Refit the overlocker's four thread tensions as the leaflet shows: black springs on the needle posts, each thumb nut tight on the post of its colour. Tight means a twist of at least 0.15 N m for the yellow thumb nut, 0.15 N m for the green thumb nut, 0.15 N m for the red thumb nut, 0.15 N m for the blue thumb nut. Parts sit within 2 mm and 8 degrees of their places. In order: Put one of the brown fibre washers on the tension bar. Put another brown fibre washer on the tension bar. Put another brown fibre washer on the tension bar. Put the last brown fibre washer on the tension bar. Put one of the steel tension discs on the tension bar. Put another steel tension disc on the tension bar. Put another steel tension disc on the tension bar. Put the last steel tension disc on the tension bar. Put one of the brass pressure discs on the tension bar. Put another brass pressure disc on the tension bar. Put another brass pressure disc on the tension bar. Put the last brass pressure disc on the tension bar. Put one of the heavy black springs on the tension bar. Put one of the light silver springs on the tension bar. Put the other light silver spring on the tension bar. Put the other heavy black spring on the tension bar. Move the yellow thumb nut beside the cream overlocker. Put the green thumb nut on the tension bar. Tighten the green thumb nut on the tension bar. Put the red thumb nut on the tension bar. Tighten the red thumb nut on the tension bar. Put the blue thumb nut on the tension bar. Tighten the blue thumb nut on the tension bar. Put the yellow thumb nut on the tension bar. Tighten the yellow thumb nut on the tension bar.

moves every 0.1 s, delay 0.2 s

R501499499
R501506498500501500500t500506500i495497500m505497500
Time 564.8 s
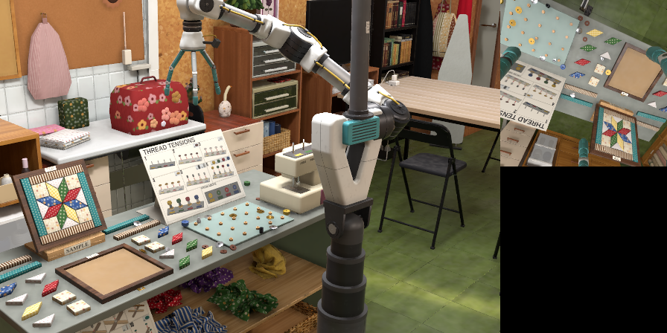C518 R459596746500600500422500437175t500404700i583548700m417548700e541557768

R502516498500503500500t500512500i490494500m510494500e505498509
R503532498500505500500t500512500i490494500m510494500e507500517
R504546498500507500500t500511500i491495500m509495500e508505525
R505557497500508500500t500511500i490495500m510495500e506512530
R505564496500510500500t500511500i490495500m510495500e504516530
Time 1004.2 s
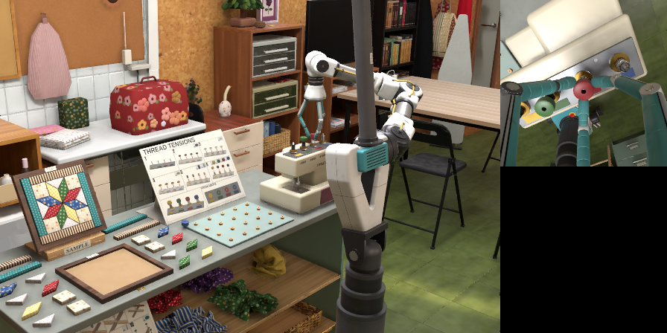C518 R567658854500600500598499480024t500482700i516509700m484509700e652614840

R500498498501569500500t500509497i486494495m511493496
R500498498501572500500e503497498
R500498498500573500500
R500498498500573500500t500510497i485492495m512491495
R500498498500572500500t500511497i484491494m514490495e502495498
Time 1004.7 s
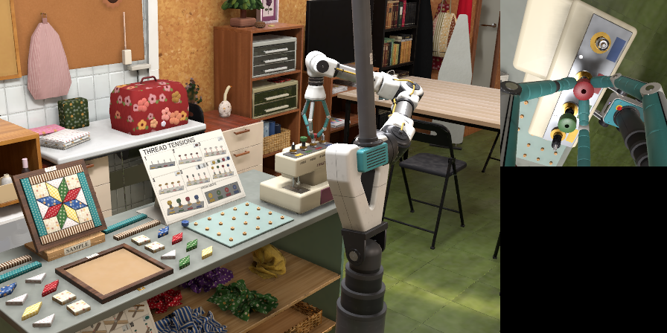C518 R567658854500600500556500417022t500483699i515508699m485509699e653613840

R500498498500572500500t500513496i482491493m516489494
R500498498501572500500
R500498498501573500500e502496498
R500498499500573500500
R500498499500573500500
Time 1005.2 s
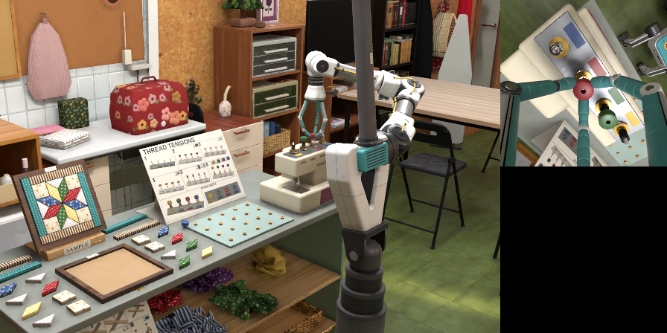C518 R567658854500600500449500414021t500483699i515508699m485509699e654611839

R500498499500573500500e502496498
R500498499500573500500
R500498498501573500500
R500498499501572500500e501496498
R500498499500572500500
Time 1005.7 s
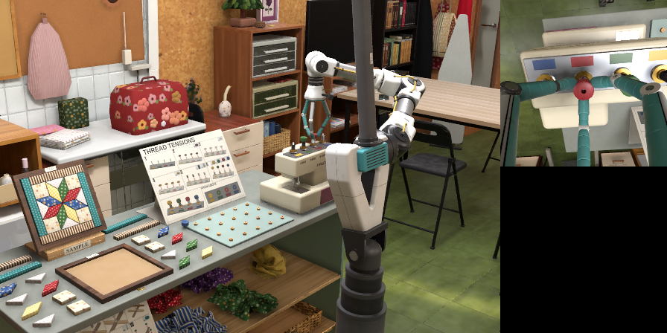C518 R567658854500600500400500500021t500483699i515508699m485509699e654609838

R500498499500572500500e502494497
R500498499500573500500
R500498498501573500500
R500499498501573500500e502494497
R500498498501572500500
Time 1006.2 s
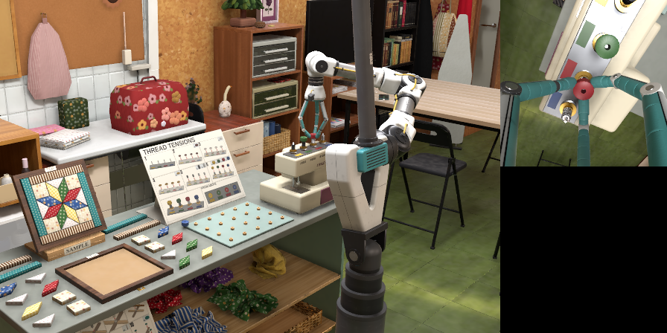C518 R567658854500600500449500586021t500483699i515508699m486508699e654606837

R500498498500572500500
R500498499500573501500
R500498499500573501500e503495497
R500498498501573500500
R500498498500569500500
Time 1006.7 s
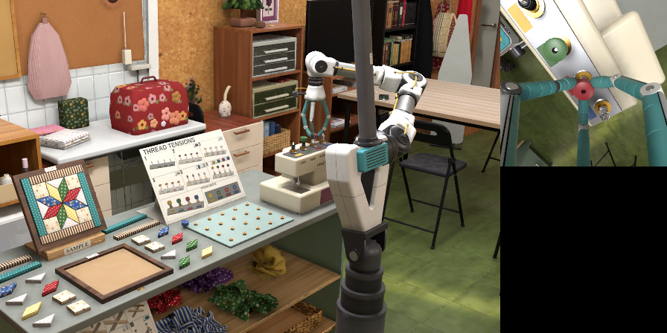C518 R567658854500600500547500588021t500483699i514508699m485508699e655604836

R500499498500550500500
hold
Rt500508498i487494496m510492496
hold
hold
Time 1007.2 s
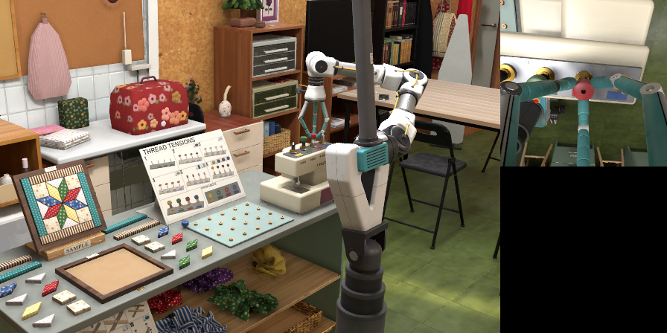C518 R567658854500600500594500534021t500483699i514508699m485508699e655602835

hold
Rt500504499i494497498m506496498
R500498498500495500500t500501500i500500501m501500500
R500498498500476500500t500499500i501500500m499501500e500501500
R500499498500454500500t500498500i501501500m499501500
R500499499501437500500t500498500i502501499m498501500
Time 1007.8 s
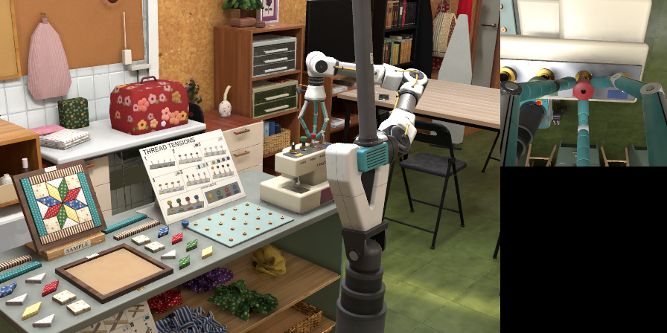C518 R567658854500600500594500535024t500482699i516509700m484509699e655602835

R500499499500430500500t500497500m498501500e499509504
R500498499500428500500i503501500m497501500
R500498498500427500500t500498500m498501500
R500498498500427500500t500499500i502501500m499501500e500508503
R500499498500426500500t500499500
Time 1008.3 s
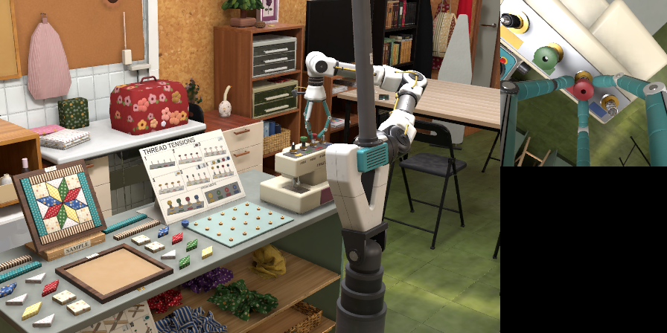C518 R567658854500600500541500591030t500479699i518511699m481510699e655604836

R500499498500426500500t500499500
R500499498500427500500e500506502
R500499499500427500500
R500498499500427500500
R500498498500427500500e500506502
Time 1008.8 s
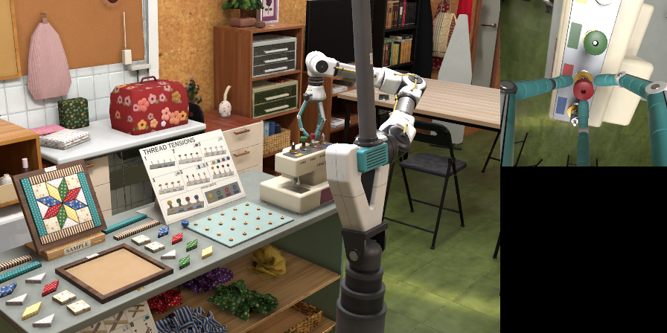C518 R567658854500600500442500582033t500477699i520511699m480511700e654607837

R500499499500427500500
R500499498500427500500m499501500
R500499498500426500500
R500499499500427500500e500506502
R500498499500427500500
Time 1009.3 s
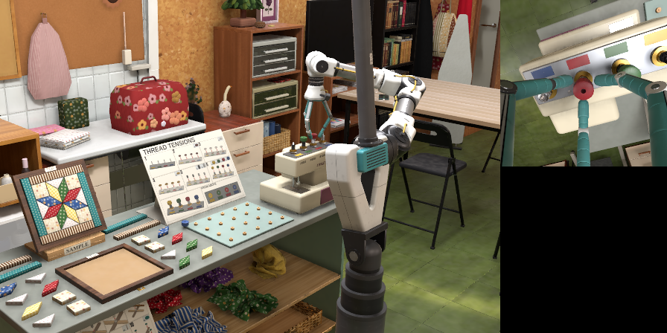C518 R567658854500600500402500482034t500477699i520511699m480511700e654610838

R500498498500427500500
R500498498501427500500e500507502
R500499498501426500500
R500499498500427500500e501505501
R500498498500427500500
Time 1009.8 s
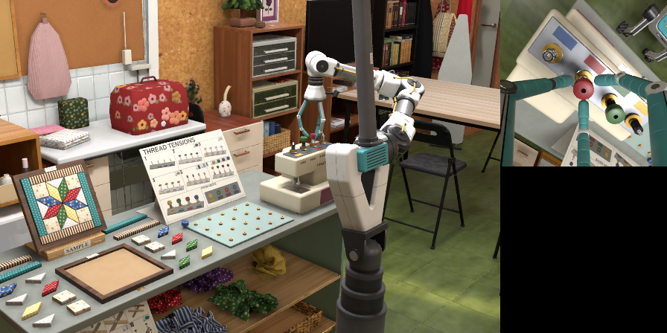C518 R567658854500600500457500410034t500477699i520511699m479512700e653611839

R500499499500427500500
R500499499500426500500e499506502
R500499498500430500500
R500498498500450500500
R500498498500472500500
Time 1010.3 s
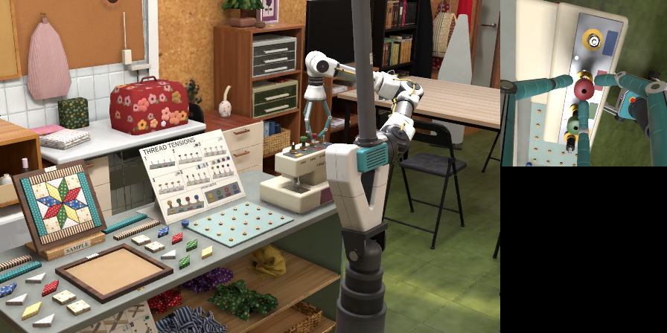C518 R567658854500600500556500417034t500477699i520511699m479512700e653613840

hold
hold
hold
hold
Rt500504500i496498500m504497500
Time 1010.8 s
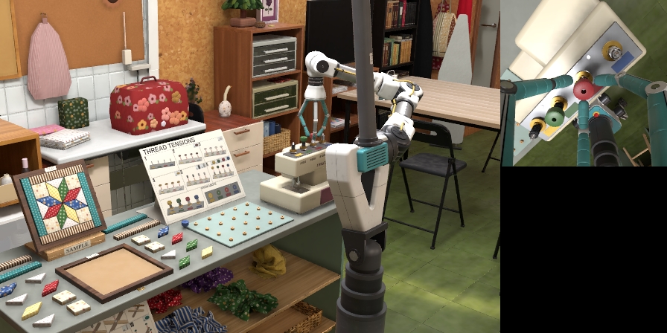C518 R567658854500600500586499449034t500477699i520511699m479512700e653614840

R500498498501501500500
Rt500504500i496498500m504498500
Rt500504500i496498500m505498500
R500499499500501500500t500504500i496497500m505498500
R500499499500505500500t500501500i499499500m501500500
R500499499500523500500t500506498i492495497m508495497
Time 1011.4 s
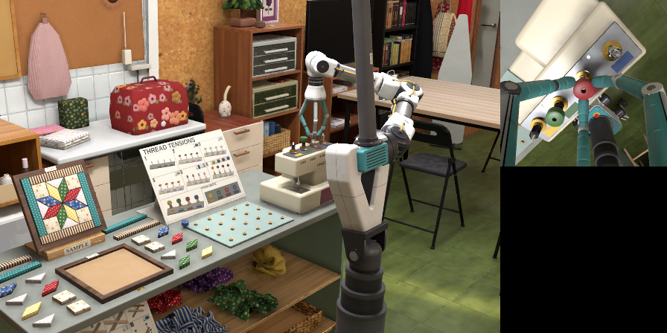C518 R567658854500600500586500449024t500482700i516509700m484509700e653614840

R500499498500543500500t500512495i484491493m516490493e503497498
R500499498500560500500t500516494i478488491m522487491
R500498498500567500500m521487491
R500498498500569500500m520487491e503497498
R500498498500570500500i479490491
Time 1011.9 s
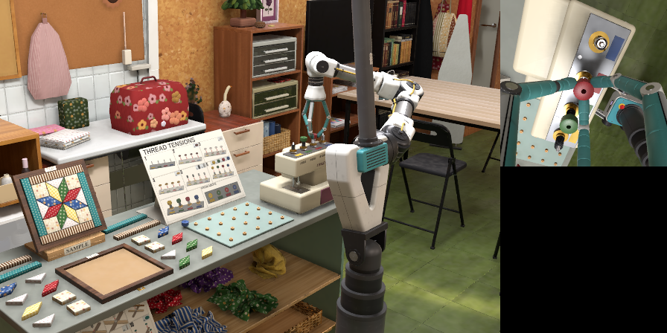C518 R567658854500600500553500415021t500483698i515508699m486509699e653613840

R500498498501570500500
R500498498501570500500e503496498
R500498498501570500500
R500498499500570500500
R500498499500570500500e502496498
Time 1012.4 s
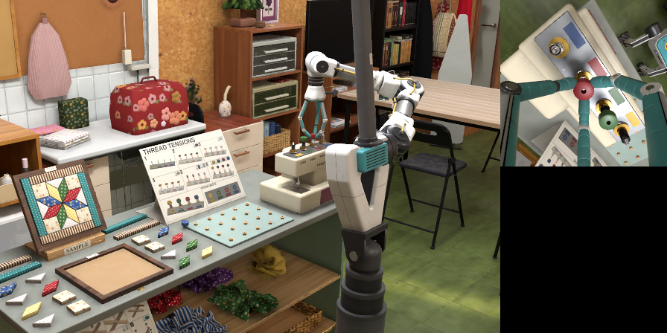C518 R567658854500600500458500409021t500483698i515508699m486509699e653612839

R500498499500570500500
R500497498500570500500i478491492m519486492
R500498498500570500500e502496498
R500498499500569500500
R500497499501569500500
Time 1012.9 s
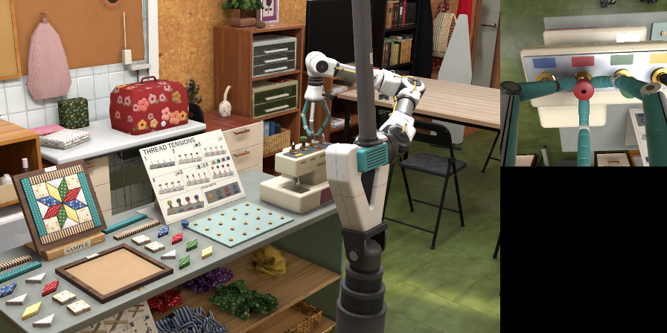C518 R567658854500600500401500486021t500483698i515508699m486509699e654609838

R500498499501570500500e502497498
R500498499501570500500
R500498498500570500500e502494497
R500497498500570500500
R500497498500570500500i477493492m517484492
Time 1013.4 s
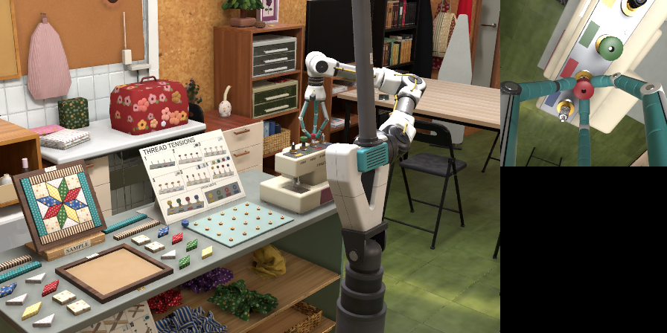C518 R567658854500600500441500581021t500483699i516507699m487509699e654607837

R499498498501570500500i476494491m516483492e503495497
R499498498501570500500i475496491m515482492
R499497498501567500500
R499497499500549500500i474498491m514480492
Ri475500492m513476491
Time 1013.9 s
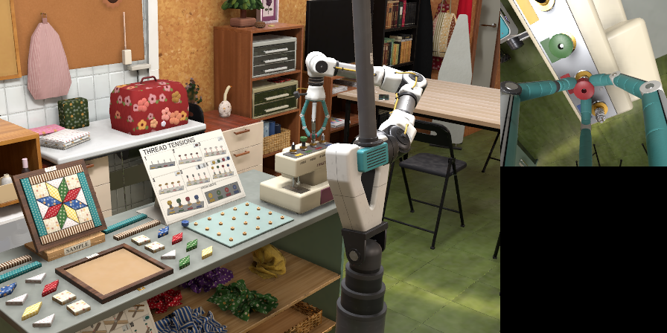C518 R567658854500600500534500594021t500484698i516504699m488513699e655604836

Ri475504493m511473491
Ri474507493m510472491
hold
hold
Rt500507498i489500497m508489496
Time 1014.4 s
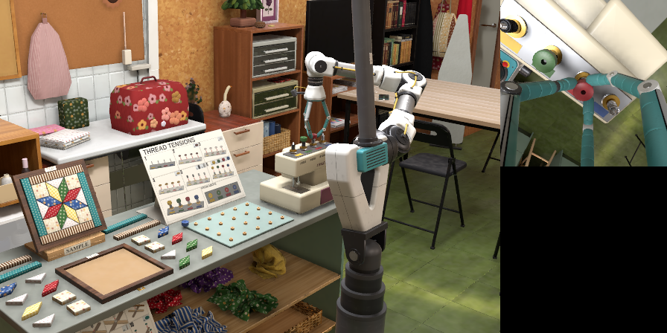C518 R567658854500600500555500584020t500484698i515502698m489514699e654604836

Rt500499500i500499500m501500500
Ri501501500m499500500
Rt500499500i501502500m497500500
Rt500499500i500503500m497500500
Rt500498500i501503500m497501500
Rt500494500i504507500m493500500
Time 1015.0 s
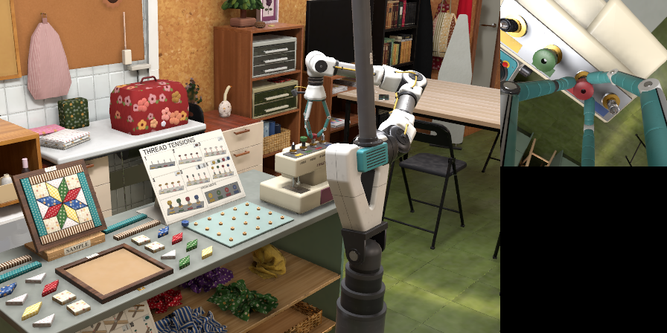C518 R567658854500600500555500583025t500481699i518501699m489516699e655604836

Rt500494500i504509500m493498500
Rt500497500i503507500m494497500
Ri500503500
R500497498t500500501
R500494498i499501500m499499500
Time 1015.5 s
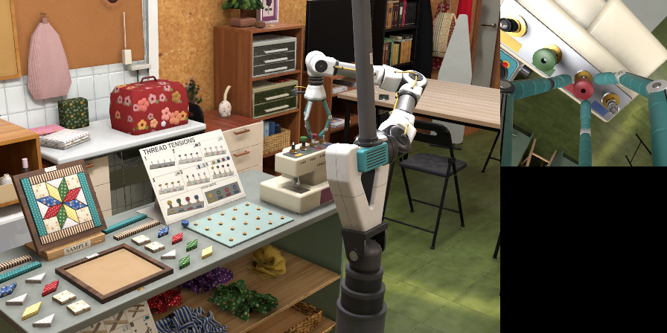C518 R567658854500600500555500583037t500475699i522511699m480514699e655604836

R500490497
R499485495501499500500
R495484487501496500500e498491497
R490487474500491500500e496489497
R484491459500486500500e492488498
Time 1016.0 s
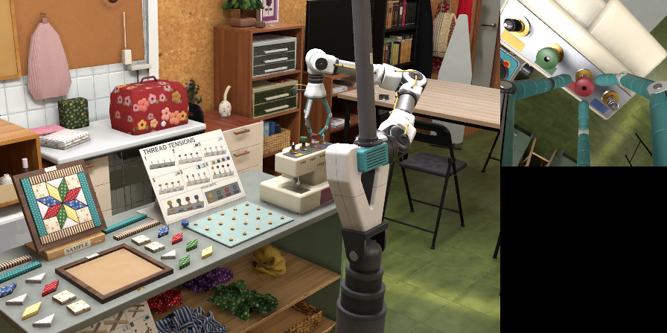C518 R567655854500600500555500584037t500475700i521513699m479512699e654603836

R479495446500482500500e488487499
R475496439500480500500e484485499
R474498435500478500500e480482498
R473498434499478500500e477480497
R474498434499478500500
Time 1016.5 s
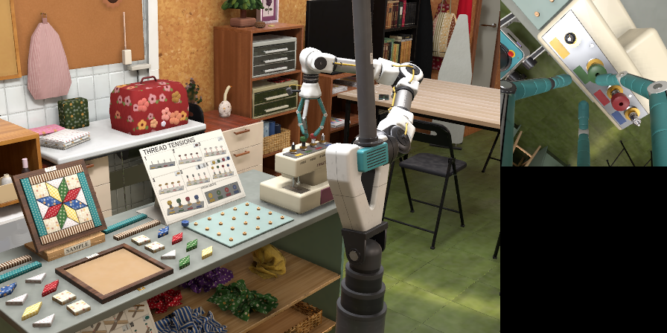C518 R558652833500600501532499595037t500475700i521513699m479512699e648595834

R474497434499478500500
R474498434499478500500
R474498435499478500500e465479494
R475498435499478500500e463478491
R475498435499478501500e461478489
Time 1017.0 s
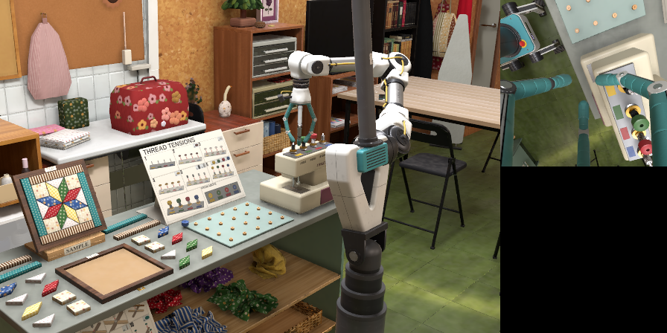C518 R549652809501600501504499600037t500475700i521513699m479512699e637587833

R475498434499478501500e458480488
R474498434499478501500e455481486
R474498434499478500500e452483484
R475498437499479500500e453485482
R477498442499481500500e456489483
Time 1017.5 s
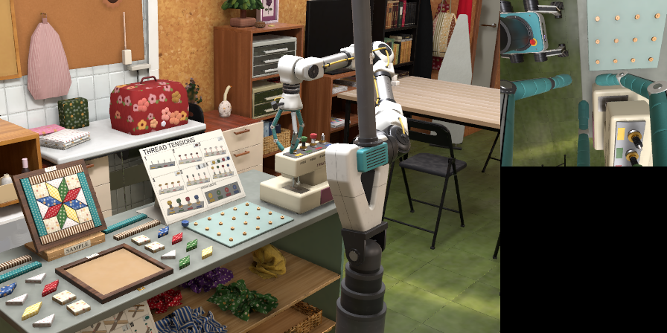C518 R537651780500600501470499595037t500475700i521513699m479512699e615575825

R481498452499484500500e464492485
R486498462499487500500e472495488
R491499474499491500500
hold
hold
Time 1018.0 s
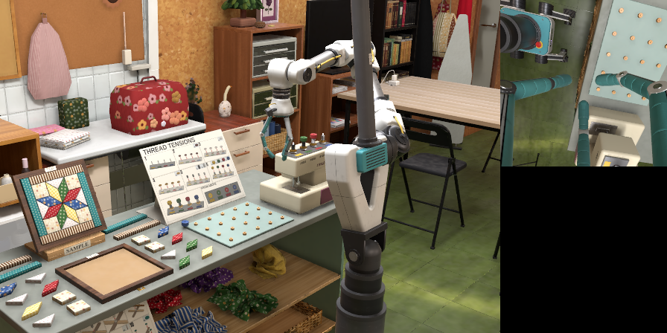C518 R529651761501600501450500586037t500475700i521513699m479512699e599570818

R500499498
hold
hold
R491505500500495500500
R481512503500490500500
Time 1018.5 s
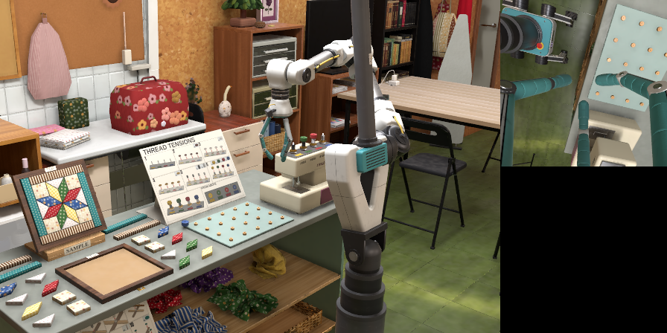C518 R529651760500600500448500585037t500475700i521513699m479512699e598570818

R468520506500484500500
R460525509500480500500
R456528510500477501500
R455529510500476501500e464527505
R454529510500476501500
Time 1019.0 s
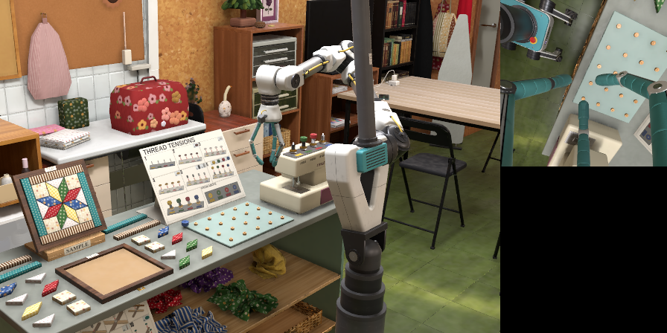C518 R519657763501600500434501575037t500475700i521513699m479512699e590575819

R454529510501476501500
R454530510501476501500
R454530510501475501500
R454530510500475501500
R454529510500476501500
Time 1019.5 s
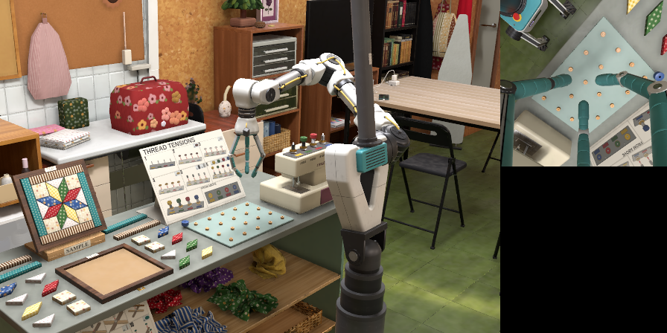C518 R498671768501600500410501545037t500475700i521513699m479512699e572589820

R454530511500476501500e469530493
R454529511500476501500
R454529510501476501500
R455529510501476501500
R455530510501476501500
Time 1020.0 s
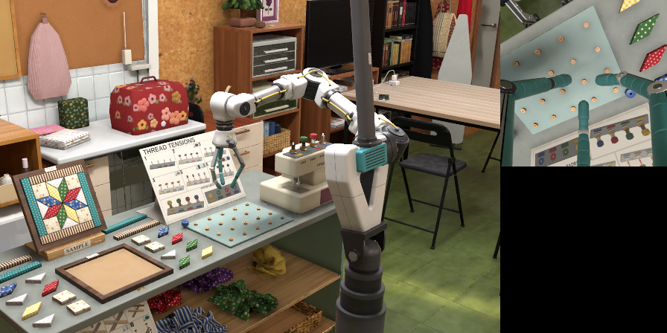C518 R479683773501600499401501511037t500475700i521513699m479512699e558602817

R455529510500476501500
R454529510500476501500
R454529510500475501500e470531474
R455530510501475501500
R456531510501476501500
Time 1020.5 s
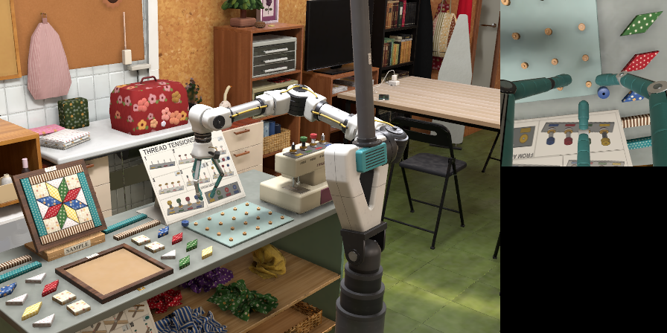C518 R460696777501600499403501477037t500475700i521513699m479512699e545616809

R464532508501478501500
R473533506501482501500
R485529503501488501500
R493524501
R498514500
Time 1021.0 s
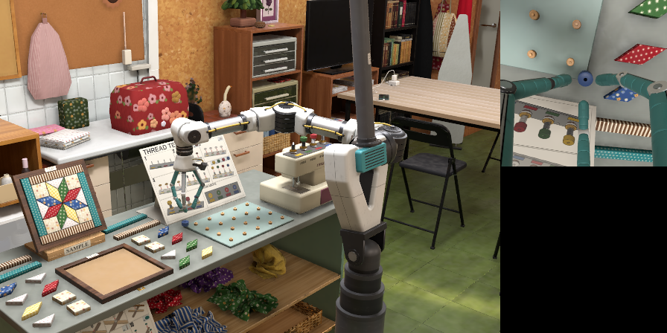C518 R446708781501600499413501451037t500475700i521513699m479512699e537626799

R500507499500499501500
hold
hold
hold
hold
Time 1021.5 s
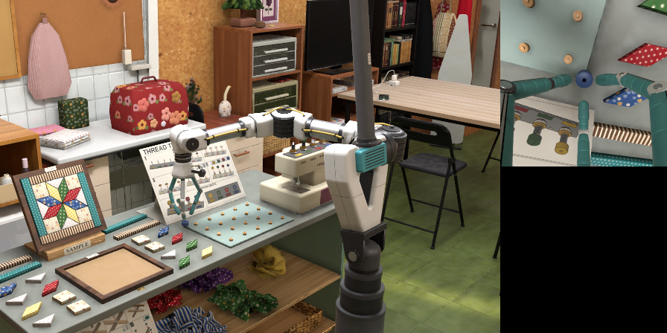C518 R445713781500600500415500448037t500475700i521513699m479512699e535630797

hold
hold
R501499500
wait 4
R501506497
R502513497e498506497
R502517496
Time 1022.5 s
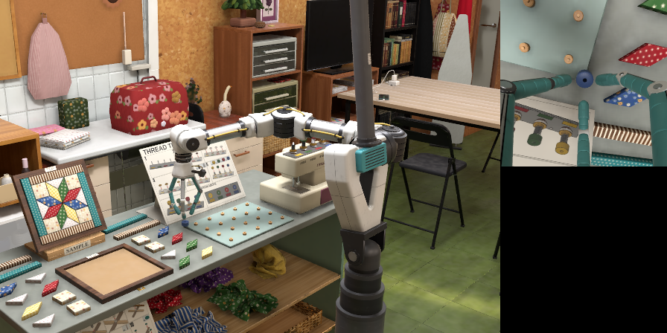C518 R445714781500600500415500448037t500475700i521513699m479512699e536631798

R502516498
R501513498
R501511499
R500508499
R501506499
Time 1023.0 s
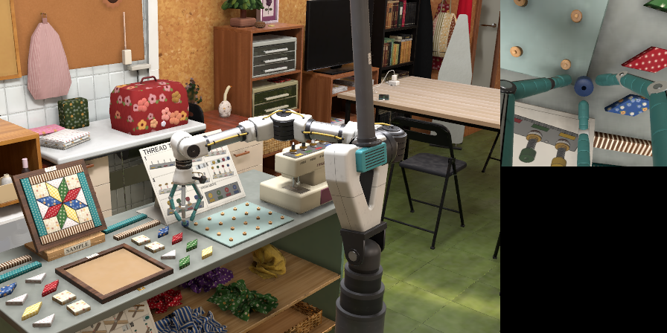C518 R445720781500600500415500448037t500475700i521513699m479512699e535633797

hold
R501502499
hold
hold
hold
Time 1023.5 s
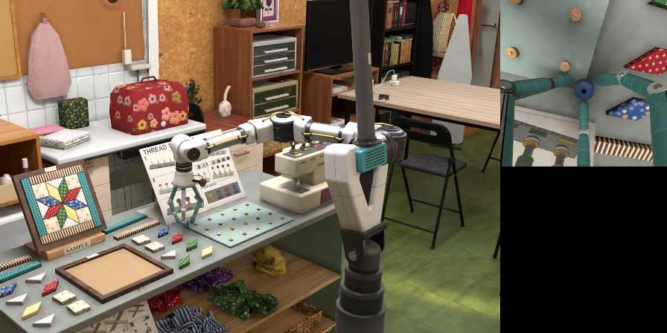C518 R445722781500600500415500448037t500475700i521513699m479512699e535635797

hold
Rt500505500i497498501m504498500
hold
Rt500506500i496498500m504498500
Rt500506500i495497500m504498500
Rt500505500i495497500m504498500
Rt500501500m504497500
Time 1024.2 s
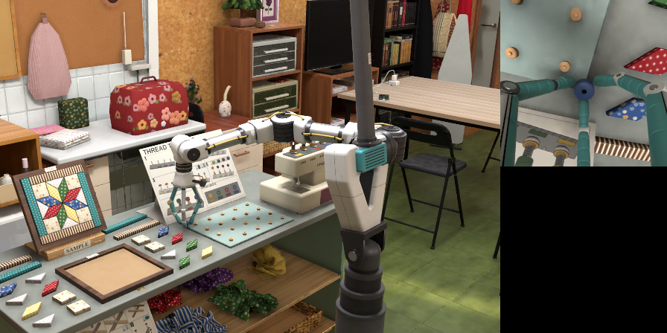C518 R445722781500600500415500448027t500481700i518511700m483510699e535635797

Rt500504498i495497498m504497498
Rt500510496i489493495m511493496
Rt500515494i483490492m517490493
Rt500514495i483490493
Rt500513496m517490493
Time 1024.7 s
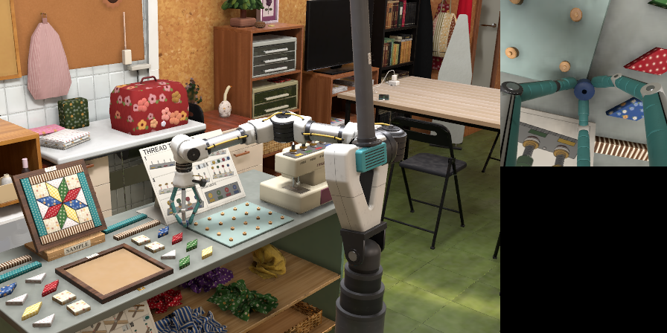C518 R445722781500600500415500448023t500484699i516509700m484509699e535635797

hold
hold
R500494499
R501489499
R501481500
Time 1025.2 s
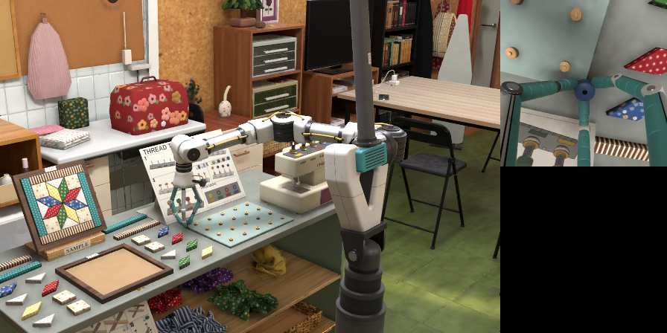C518 R445722781500600500415500448021t500485699i515509699m485509699e535635797

R505475502500498500500
R515469510500491500500
R526465520500484500500e522476532
R537465529500479500500
R544467535500476500500
